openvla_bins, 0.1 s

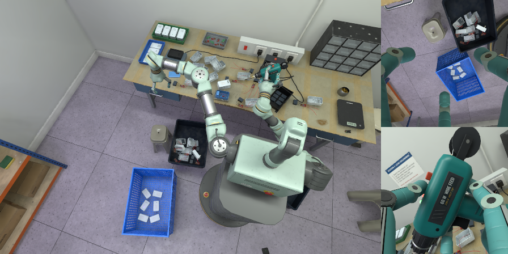R 457 -315 1113, 31 -91 29, 48 41 78, 65, tips 0 -34 148, 31 21 155, -40 29 149. L -195 -266 1268, 3 41 91, 100 1 -3, 88, tips 0 52 147, 45 -26 147, -45 -26 147. Base. Camera 1275, -2 -41 -91

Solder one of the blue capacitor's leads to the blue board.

137 135 130 130 120 141 90 128 128 128 128 128 128 128 128 128 128 128 128 128 128 128 159 128 128 128 128 128 128 128 128 128 128 128 128
